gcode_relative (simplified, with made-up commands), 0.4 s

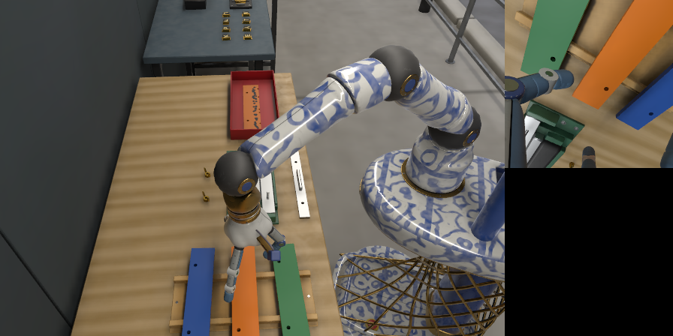R 404 423 86, -10 -6 -99, 92 38 -11, 142, tips 0 -26 142, 92 53 133, -91 53 133. Base. Camera 237 869 822, 25 -66 -71, -94 -35 -1

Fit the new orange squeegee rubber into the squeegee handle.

G91 G1 X-17.1 Y48.1 Z-16.8 A0.0 B-0.3 C0.0 S142.0
